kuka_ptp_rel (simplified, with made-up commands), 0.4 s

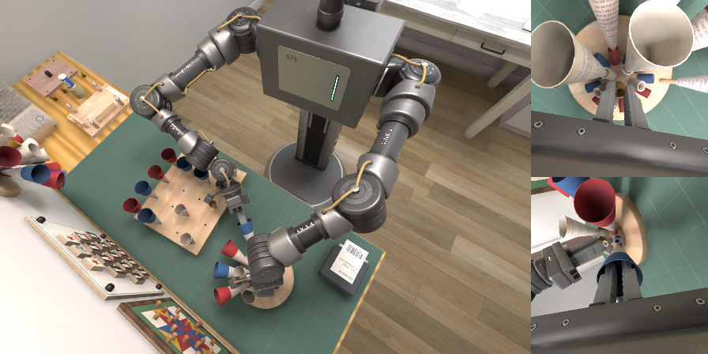R joints 77 31 -102 111 -13 -32 1, 572 -1 111, 54 66 -52, -35 -38 -85, 10. L joints 95 4 -116 49 -67 21 81, 675 124 83, 6 -8 -100, -86 -51 -1, 14. Torso joints 714. Base. Camera 665 190 925, -32 -25 -91, -49 87 -7

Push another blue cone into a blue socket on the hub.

R: PTP_REL {A1 -0.47, A2 -0.22, A3 0.16, A4 -3.10, A5 0.85, A6 4.57, A7 -1.86}
R: GRIP(11.0)
L: PTP_REL {A1 0.00, A2 0.05, A3 0.01, A4 0.04, A5 0.02, A6 -0.01, A7 -0.01}
L: GRIP(9.0)
